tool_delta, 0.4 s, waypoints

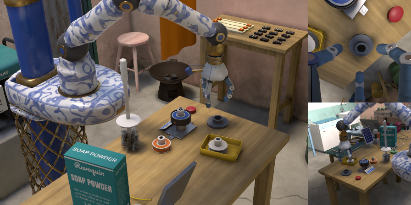R 180 775 1322, -1 100 1, 50 -1 86, 71, tips 0 -43 147, 37 22 147, -38 22 147. Base. Camera 1715, -2 51 86, 100 5 0

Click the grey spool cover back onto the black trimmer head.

R485515542500499500501t500500500i500500500m500500500 B500500500
